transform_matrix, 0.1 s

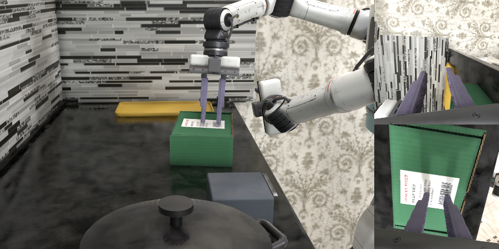R 557 -76 965, 7 17 -98, -99 11 -5, 30. L 420 -95 1014, -1 -99 -10, -19 10 -98, 40. Base. Camera 647 1077 1291, -2 -96 -28, -100 2 0
right matrix: -0.104 -0.992 0.067 0.557 -0.980 0.114 0.166 -0.076 -0.172 -0.048 -0.984 0.965; gripper: 0.030
left matrix: -0.982 -0.186 -0.008 0.420 -0.011 0.102 -0.995 -0.095 0.186 -0.977 -0.102 1.014; gripper: 0.040
base: 0.000 0.000 0.000

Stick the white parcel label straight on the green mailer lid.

right matrix: -0.103 -0.992 0.070 0.553 -0.979 0.114 0.167 -0.087 -0.173 -0.051 -0.984 0.998
left matrix: -0.983 -0.186 -0.006 0.420 -0.013 0.101 -0.995 -0.095 0.185 -0.977 -0.101 1.014
